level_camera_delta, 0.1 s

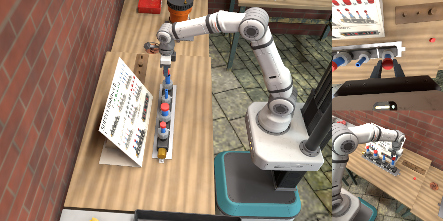R 7 1091 1122, 0 100 0, 6 0 100, 31. Base. Camera 1276, 1 78 63, 100 -1 0

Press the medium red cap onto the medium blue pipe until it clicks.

R501500500500500500491 B500500500
